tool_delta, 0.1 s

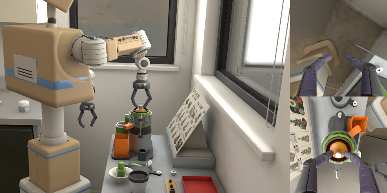R -5 504 1706, 0 100 0, -100 0 -3, 25, tips 0 -22 146, 0 20 146. L -326 692 1881, 0 100 -1, 87 0 50, 35, tips 0 26 146, 0 -26 146. Base. Camera 1525, 1 26 97, 100 -4 0

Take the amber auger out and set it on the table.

R500500500500500500491t500504499i500495500 L500500500500500500501t500500500i500500500 B500500500
